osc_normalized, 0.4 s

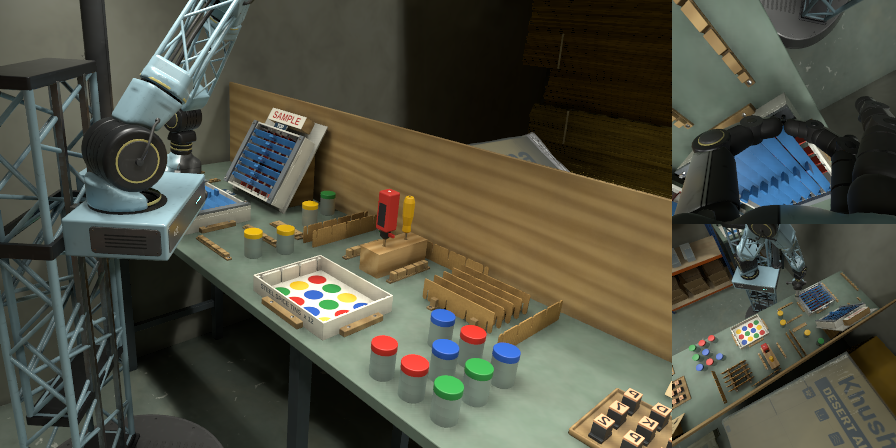R 58 412 81, -7 3 -100, -99 -9 6, 1, tips 0 -14 159, 30 100 174, 0 10 160, -30 100 174. Base. Camera 481 -1136 672, 2 93 -37, 100 0 6

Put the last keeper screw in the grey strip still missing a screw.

[0.000, 0.002, -0.019, 0.000, 0.000, 0.000, 1.00, 0.000, 0.000, 0.000, 0.000, 0.000, 0.000, 0.000, 0.000, 0.000, 0.000, 0.000, 0.000, 0.000, 0.000, 0.000]
